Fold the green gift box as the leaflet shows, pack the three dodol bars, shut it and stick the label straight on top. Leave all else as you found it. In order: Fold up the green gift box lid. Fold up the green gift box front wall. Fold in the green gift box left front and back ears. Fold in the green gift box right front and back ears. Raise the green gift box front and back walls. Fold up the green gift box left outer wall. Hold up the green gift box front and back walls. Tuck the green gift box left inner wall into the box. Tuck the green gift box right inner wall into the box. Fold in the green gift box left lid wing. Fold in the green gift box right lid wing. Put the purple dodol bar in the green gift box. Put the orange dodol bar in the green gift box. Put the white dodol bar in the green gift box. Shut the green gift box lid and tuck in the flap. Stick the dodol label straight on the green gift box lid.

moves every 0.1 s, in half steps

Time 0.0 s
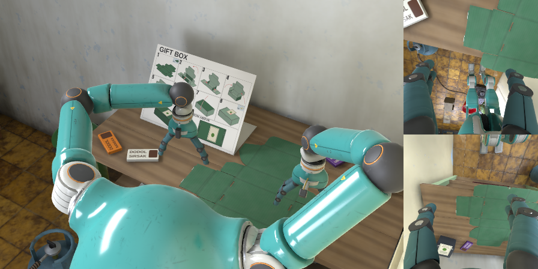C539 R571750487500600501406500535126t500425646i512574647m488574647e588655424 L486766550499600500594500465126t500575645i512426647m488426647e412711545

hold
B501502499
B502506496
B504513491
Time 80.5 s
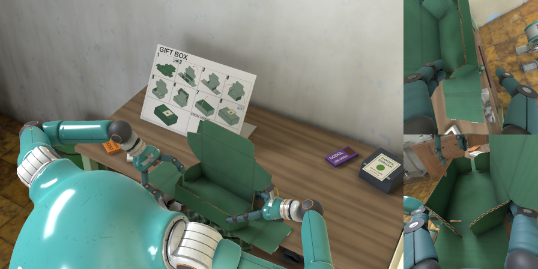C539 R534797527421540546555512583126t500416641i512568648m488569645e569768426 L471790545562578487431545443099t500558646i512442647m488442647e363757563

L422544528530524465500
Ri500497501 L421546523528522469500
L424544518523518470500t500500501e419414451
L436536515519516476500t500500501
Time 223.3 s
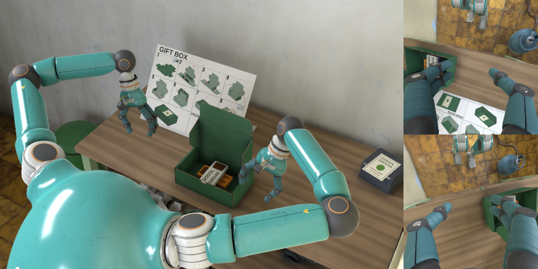C539 R541764516465594499429474566070t500456646i512543647m488543647e578712443 L452757573515595474409524535062t500540646i512460647m488461647e369708571

R511506544489536525500t500504500i500495500m500495500 L587444514486464496500t500489500i500512500m500512500
R509504543489536525500t500504500i500495500m500495500 L587444512486464496500t500496500i500503500m500503500
R507504543489536525500t500504500i500495500m500495500 L587444510488464497500t500493499i500505499m500505499e569480510
R507506543489536525500t500503500i500498500m500498500 L589448510488462497500t500497500i500503500m500504500
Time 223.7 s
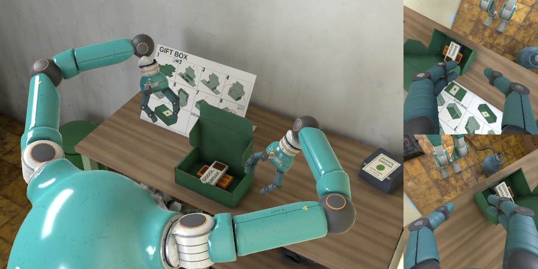C539 R543765526447585504456469584061t500461646i512538647m488538647e578716448 L472745576525592471404528506046t500532645i512468646m488468646e385705574

R509506543489536525500t500509499i500493499m500493499 L591450512486460496500t500495500i500505500m500505500
R509506541487534525500t500503499i500497499m500498499 L593456512486460496500i500504500m500504500
R509504541489534525500t500499500i500499500m500499500 L593458512486460496500t500494499i500505499m500505499
R509506541489536523500i500502500m500502500 L595466515486458496500t500485496i500511498m500511498
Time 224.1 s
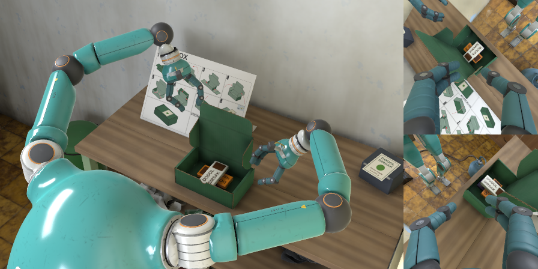C539 R545766536434574512486472595055t500464645i512535646m488536646e577720453 L493735578535589470408528473035t500526645i512473646m488474646e401702574

R507506541489536523500 L599472517485456494500t500497500i500502500m500502500e572488488
R507504543489536525500m500501500e498514516 L600482519485456494500t500504501i500499501m500498501e574488486
R507506543489536525500 L600494521486456496500
R509502543489536525500 L600506519487456494500
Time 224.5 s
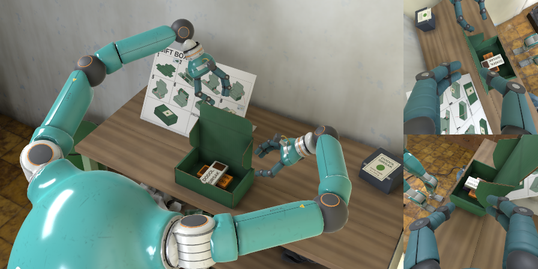C539 R547767545426562526517480597058t500462645i512537646m488537646e577724456 L516732582547584474423525441035t500527645i512475647m488474647e419700571

R507508541487536525500 L597524517487456494500
R505506541489536525500e498538504 L583538511486460496500i500499500
R506506539489534523500e496548500 L570546502488466497500
R506506535490530521500e496542500 L549542493492474497500
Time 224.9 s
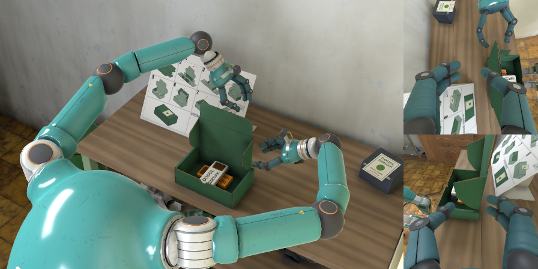C539 R548768554424551540544494590058t500462646i512537646m488537646e576732458 L533740584555581481443520420036t500527645i512474647m488474647e432704567

R505504531492526517500e498530502 L529534489494484497500
R502500518497516512500e498518498 L513520493498492498500
R501500506500506504500
R500500502 L500502498
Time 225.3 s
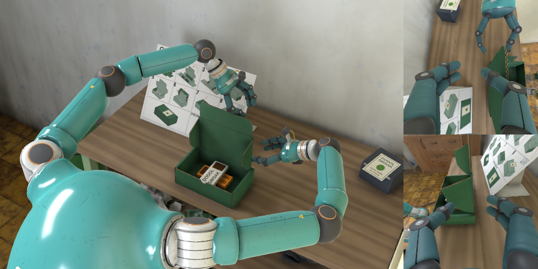C539 R549768558425547547553500585058t500462646i512537646m488537646e575736458 L536744582557580483448519417036t500527645i512474647m488474647e433706567

L500502500500500500500
R500500500500500500500 L500500500
hold
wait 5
L500500502
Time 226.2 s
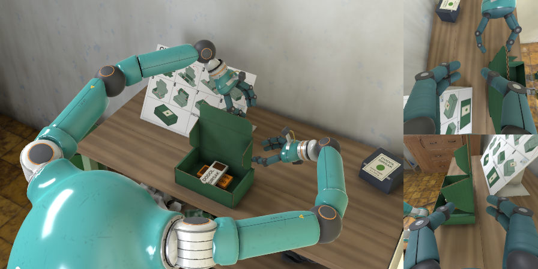C539 R549768558425547547553500585058t500462646i512537646m488537646e575736458 L536744582557580483448519417036t500527645i512474647m488474647e433706567

hold
hold
hold
R484504500t500505500i500495500m500495500
R470506501
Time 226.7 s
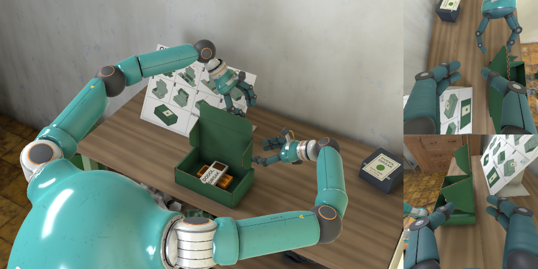C539 R548768558425547547553500585057t500463646i512536646m488536646e575736457 L536744582557580483448519417036t500527645i512474647m488474647e433706567

R465504504t500505500i500495500m500495500
R469500507t500505500i500495500m500495500
R471500509t500505500i500495500m500495500
R472500513t500505500i500495500m500495500
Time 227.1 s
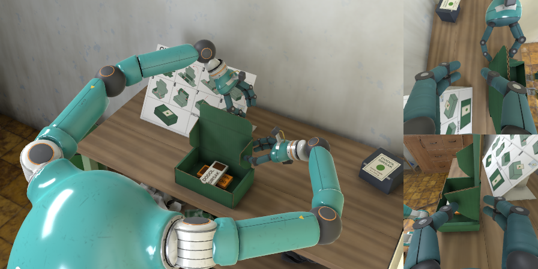C539 R541769559425547547553500585044t500469646i512530646m488530647e575737458 L536744582557580483448519417036t500527645i512474647m488474647e433706567

R476500517500500502500t500505500i500495500m500495500
R482500520502500502500t500505500i500495500m500495500
R490500521504500504500t500505500i500495500m500495500
R494500521504502504500t500499500i500495500m500495500
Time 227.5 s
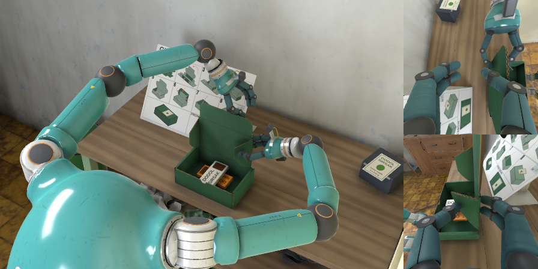C539 R537769563424545547553500585033t500474646i512524646m488524646e574739461 L536744582557580483448519417036t500527645i512474647m488474647e433706567

R496502520502502504500i500495500m500495500
R498502516504500504500i500495500m500495500
R501500512504500504500i500495500m500495500
R501500510502500504500i500495500m500495500
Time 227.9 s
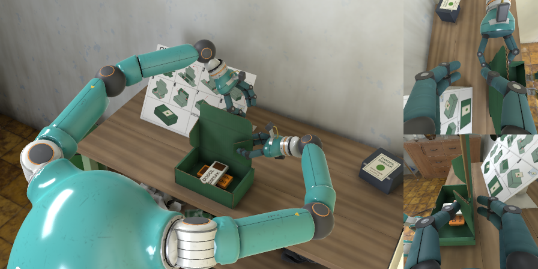C539 R536769567423542548553500585029t500472646i512519646m488519646e572741464 L536744582557580483448519417036t500527645i512474647m488474647e433706567

R500500502i500495500m500495500
R496500496i500495500m500495500
Ri500495500m500495500
Ri500495500m500495500e498512498
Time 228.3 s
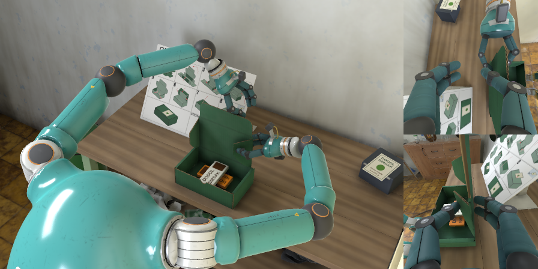C539 R536769567422541548553500585024t500472646i512513647m488513647e572741464 L536744582557580483448519417036t500527645i512474647m488474647e433706567

Ri500495500m500495500
Ri500495500m500495500
Ri500499500m500499500
Rt500510497i500494497m500494497
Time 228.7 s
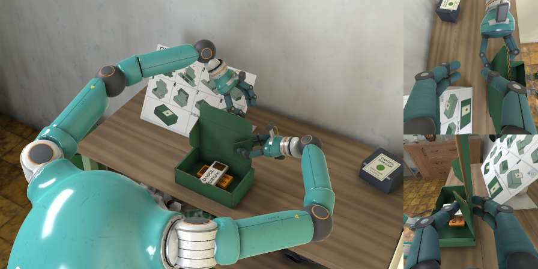C539 R536769567422541548553500585021t500471646i512509647m488510647e572743464 L536744582557580483448519417036t500527645i512474647m488474647e433706567

Rt500520494i500488494m500488494
Rt500526490i500483491m500482491
Rt500519492
Rt500516494i500486494m500485494
Rt500515494
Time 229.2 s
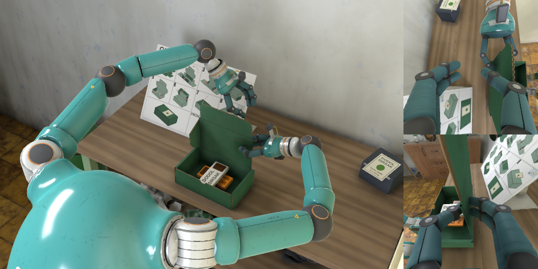C539 R536769567423541548553500585002t500483643i512502644m488503644e572743464 L536744582557580483448519417036t500527645i512474647m488474647e433706567

hold
Rt500517493i500486494m500485493
Rt500518492
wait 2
L492500479491500505500
L486500460483502510500
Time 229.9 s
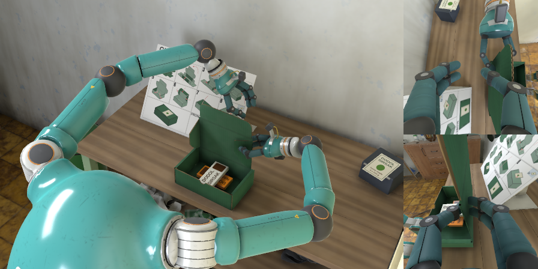C539 R536769567423541548553500585002t500482643i512501645m488502645e572743464 L535744581556581481448516416036t500527645i512473647m488474647e433706567

L481500456483504510500
L479504457487502509500
L476506459489500507500e479492510
L476510461491502507500
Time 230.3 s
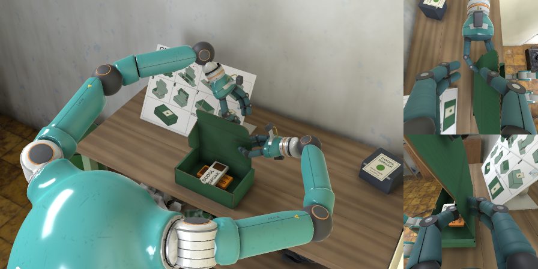C539 R536769567422541548553500585002t500482644i512500644m488502645e572743464 L530745571550582471446504416035t500526645i512473647m488474647e430705568

L478516465491502505500
Rt500520491i500491494m500484491 L481522468491500505500t500503501
L483530472489500507500t500504501
Ri500493496 L487540476489500509500t500507502
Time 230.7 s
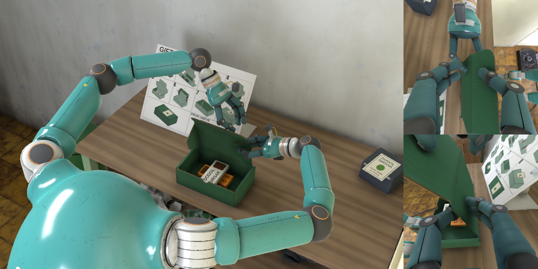C539 R535770566422541548552500585003t500481644i512498643m488503645e572743464 L526748565547582466446496416031t500522644i512473647m488474647e426707570

R506494503 L490546485489500509500t500509502
L493552491489502507500t500510502
L498556498491502507500t500510502
L502552502493502505500t500510502e512522497
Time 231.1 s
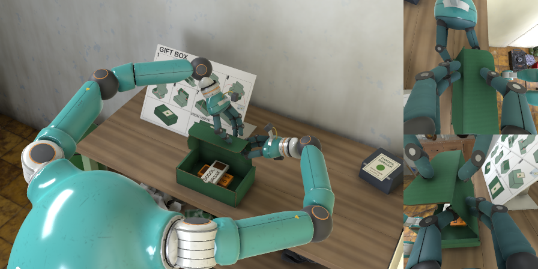C539 R535770567422541548553500585003t500481644i512498644m488503645e572743464 L525757562542581459446486417037t500528645i512473647m488474647e427713571

L502534502e508512499
Lt500502500i500501500
L500510500t500493499i500503499m500505499
Lt500488497i500507498m500508498
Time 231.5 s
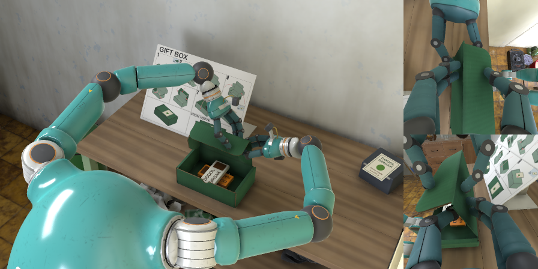C539 R536769567423541548553500585003t500481644i512499644m488503645e572743464 L525761563541581457446484417043t500533646i512474647m488471647e428714571

Lt500483496i500510498m500512497
Li500509498
Rt500517493i500494497m500486493 Lt500491498m500510498
Rt500507498i500498499m500495498 Lt500499500i500503499m500507499
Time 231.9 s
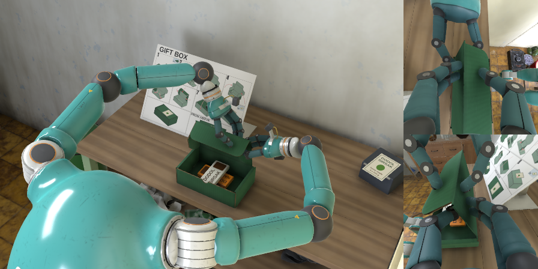C539 R536769567422541548553500585003t500481644i512499644m488503645e572743464 L525761563541581458446485417030t500523644i512477646m488474646e428714571

Rt500499500i500501500m500501500 Lt500501501i500501500m500505500
Rt500498500i500502500m500502500 Lt500503501m500503500
Rt500498500i500504500m500503500 Li500499500
Rt500498499i500505500m500505500 Lt500503500m500502499
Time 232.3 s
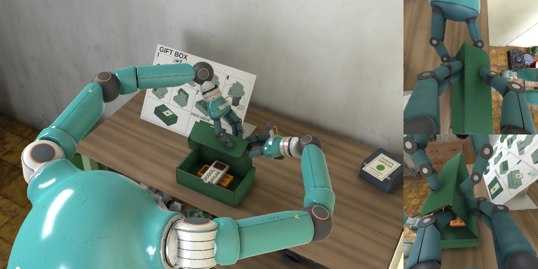C539 R536769567422541548553500585009t500477645i512500644m488504645e572743464 L525761563541581458446484417033t500526645i512477646m488474647e428714571

Rt500489500i500520502m500520501 Li500498500
Rt500478500i500527503m500523501 Lm500501500
Rt500467498i500533502m500528501 Lt500502500
Rt500464496i500533501m500531500 Lt500500501m500502500
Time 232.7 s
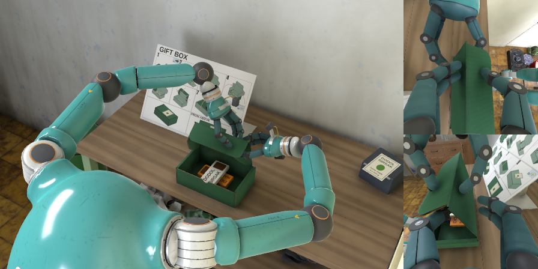C539 R536769567422541548553500585053t500456645i512525647m488526647e572743464 L525761562541581457446484418036t500528645i512475646m488474646e428714571

Rt500458492i500534500m500533500 Lt500498500i500501500
Rt500460489i500533500m500533500 Lt500496500i500502500m500503500
Rt500475492i500521500m500520500
Rt500492497i500514499m500513499 Lt500496499m500501500
